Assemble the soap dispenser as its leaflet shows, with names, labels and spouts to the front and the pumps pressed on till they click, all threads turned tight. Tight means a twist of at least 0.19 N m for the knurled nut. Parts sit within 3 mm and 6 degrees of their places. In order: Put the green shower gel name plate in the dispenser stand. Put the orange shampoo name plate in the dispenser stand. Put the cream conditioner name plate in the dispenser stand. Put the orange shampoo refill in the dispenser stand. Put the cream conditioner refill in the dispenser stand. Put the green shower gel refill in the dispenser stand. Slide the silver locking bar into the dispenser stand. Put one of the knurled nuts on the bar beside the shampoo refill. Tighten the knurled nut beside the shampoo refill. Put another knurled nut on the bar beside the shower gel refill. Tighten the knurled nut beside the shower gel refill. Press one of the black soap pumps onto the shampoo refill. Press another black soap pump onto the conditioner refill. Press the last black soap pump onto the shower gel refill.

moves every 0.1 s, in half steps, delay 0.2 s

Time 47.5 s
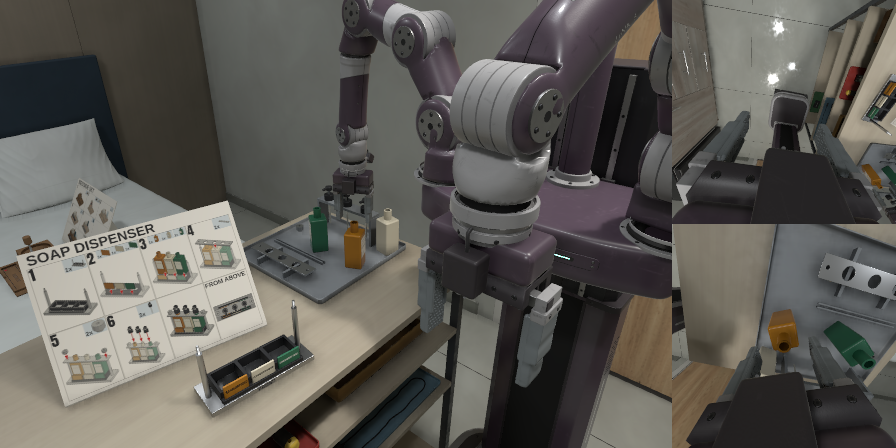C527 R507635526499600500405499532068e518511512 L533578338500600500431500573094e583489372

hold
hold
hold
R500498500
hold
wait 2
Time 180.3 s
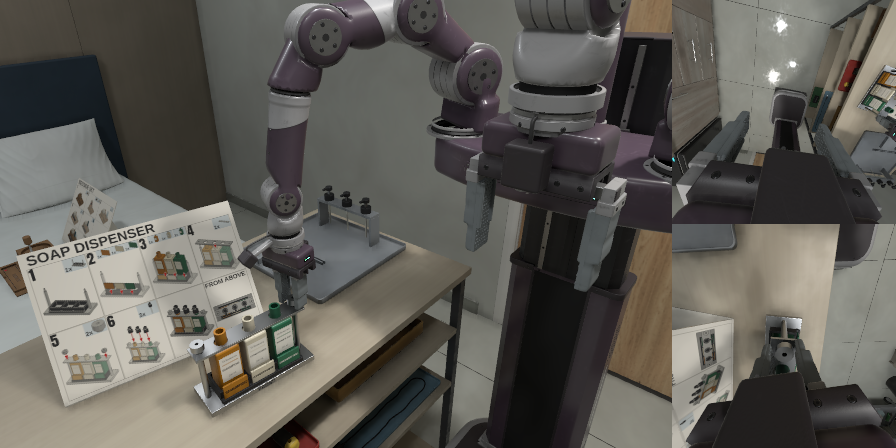C527 R473639440500600500592500460031e494515448 L544558345500600500429500570094e594468381

R504498499500388500500
R504500499500388500500
R503500501500388500500
R503498501499388498500
R503498501499386498500
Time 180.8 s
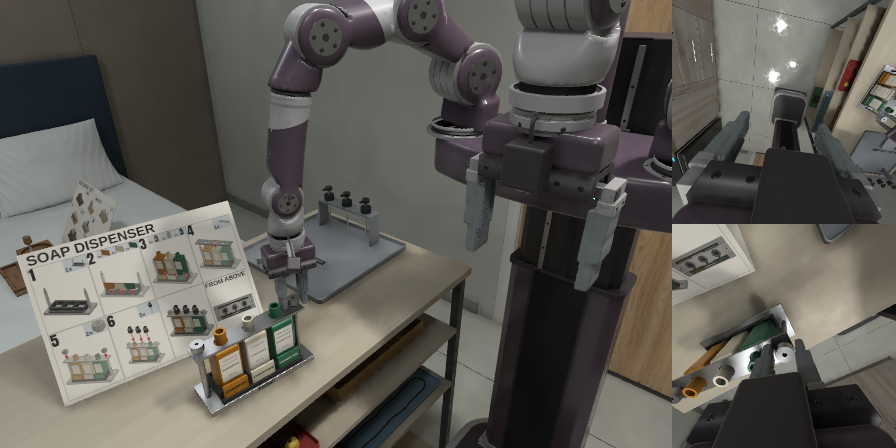C527 R473639440499600500582500558031e494515448 L545558345500600500429500570094e594468381

R502498499500386500500
R503498501500388500500
R502498499500388500500
R503498501500388500500
R503498501500388500500
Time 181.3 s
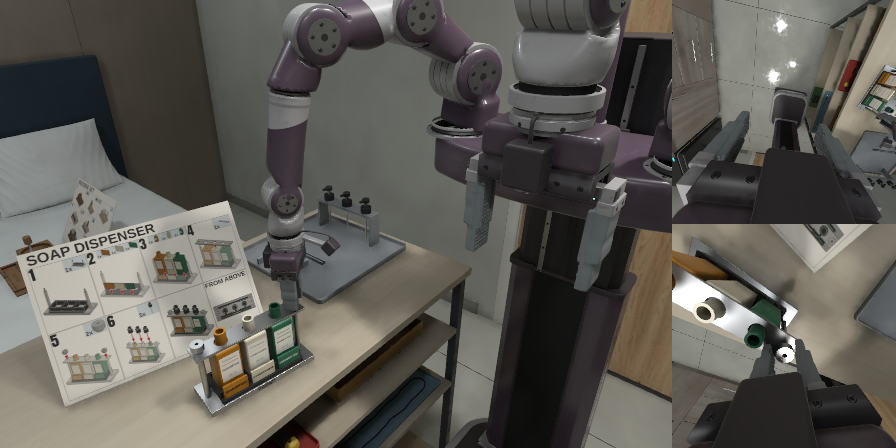C527 R473639440500600500492500600031e493515448 L545558345500600500429500570094e594468381

R503498501500388500500
R502498499500388500500
R502498499500388500500
R503498501500388500500
R503498501500388500500
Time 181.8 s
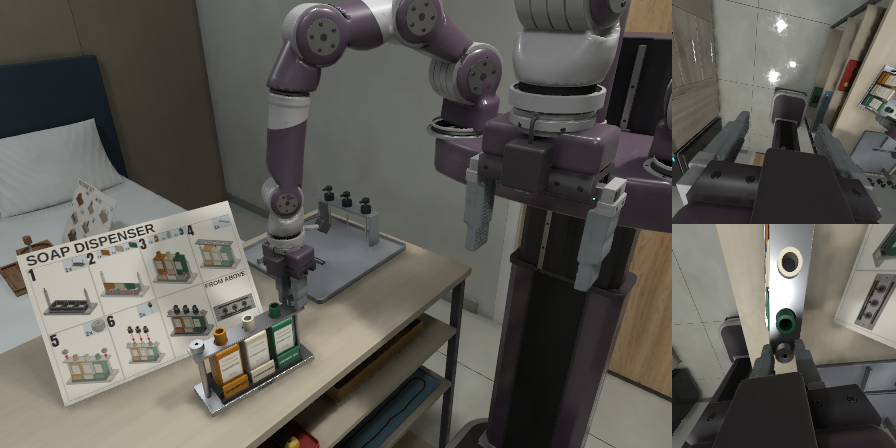C527 R473639440500600500410500544031e493515448 L544558345500600500429500570094e594468381

R502498499500388500500
R502498499500386500500
R503498501498388501500
R503498501498388501500
R503498501500388500500
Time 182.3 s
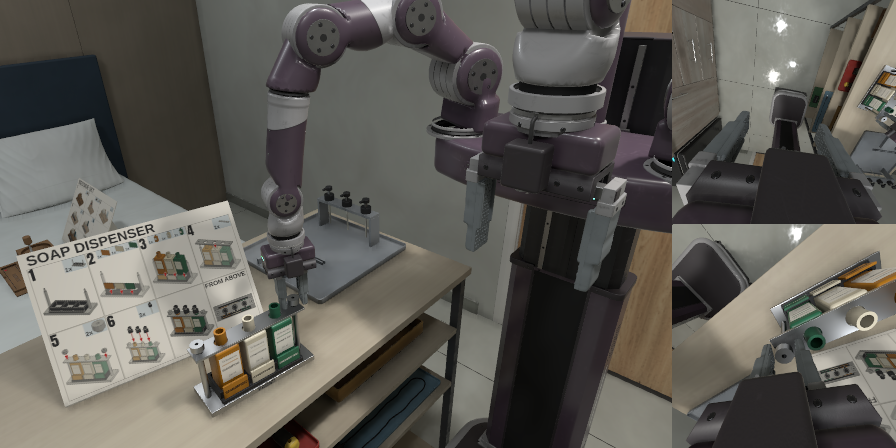C527 R474639440500600499416500445031e493515448 L544558345500600500429500570094e594468381

R502498499501392502500
R502498499500420500500
R503498501500452500469
R503498501500478500500
hold
